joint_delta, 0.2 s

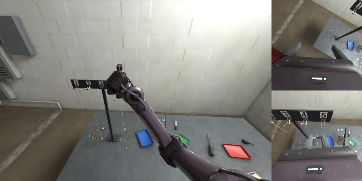R joints 45 8 -23 108 -15 -108 49, 622 -138 652, 72 -22 -66, -28 -96 1, 29. L joints 153 57 -125 94 -80 15 123, 562 361 744, 54 0 -84, 1 -100 0, 110. Torso joints 943. Base. Head -22 31. Camera 140 -32 957, 79 -32 -52, -37 -93 0

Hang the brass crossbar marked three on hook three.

R565474429416521496563491 L501501500501499500501500 B500500500 E500500
